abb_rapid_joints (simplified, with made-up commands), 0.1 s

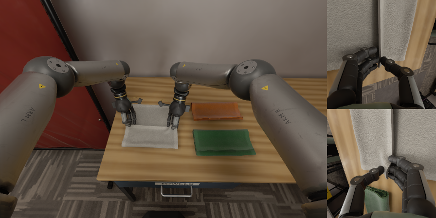R joints 91 1 -127 51 -67 48 144, 553 -48 823, -41 17 -90, 91 -1 -42, 0, tips 0 -2 140, 23 25 147, 0 16 143, -23 21 147. L joints 93 10 -137 50 -67 54 129, 574 180 822, -41 -16 -90, -91 5 40, 0, tips 0 5 142, 23 -19 147, 0 -10 146, -23 -17 147. Torso joints 722. Base. Head 0 49. Camera 135 1 1445, 66 0 -75, 0 -100 0
T_ROB_R: MoveAbsJ [90.8,0.9,-127.2,50.9,-67.4,48.4,144.2], v10, fine, tool0;
T_ROB_R: g_MoveTo 0.4;
T_ROB_R: Set_thumb [0.0,-1.6,139.9];
T_ROB_R: Set_index [23.0,24.7,146.7];
T_ROB_R: Set_middle [0.0,16.4,143.4];
T_ROB_R: Set_ring [-23.0,21.4,146.9];
T_ROB_L: MoveAbsJ [92.8,9.7,-137.0,49.8,-66.6,53.9,129.0], v10, fine, tool0;
T_ROB_L: g_MoveTo 0.0;
T_ROB_L: Set_thumb [0.0,5.2,141.7];
T_ROB_L: Set_index [23.0,-19.2,146.9];
T_ROB_L: Set_middle [0.0,-9.6,146.1];
T_ROB_L: Set_ring [-23.0,-16.5,146.6];
Set_torso [721.7];
Set_base [0.0,0.0,0.0];
Set_head [0.1,48.7];

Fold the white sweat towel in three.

T_ROB_R: MoveAbsJ [90.9,0.9,-127.2,51.0,-67.4,48.4,144.2], v10, fine, tool0;
T_ROB_R: g_MoveTo 0.5;
T_ROB_R: Set_thumb [0.0,6.3,134.5];
T_ROB_R: Set_index [23.0,24.8,146.8];
T_ROB_R: Set_middle [0.0,4.6,138.8];
T_ROB_R: Set_ring [-23.0,21.3,147.0];
T_ROB_L: MoveAbsJ [92.8,10.0,-136.7,50.2,-66.7,53.5,129.1], v20, fine, tool0;
T_ROB_L: Set_thumb [0.0,-6.5,134.7];
T_ROB_L: Set_index [23.0,-19.5,147.0];
T_ROB_L: Set_middle [0.0,1.6,141.8];
T_ROB_L: Set_ring [-23.0,-16.6,146.5];
Set_base [0.1,0.0,0.0];
Set_head [0.1,48.8];
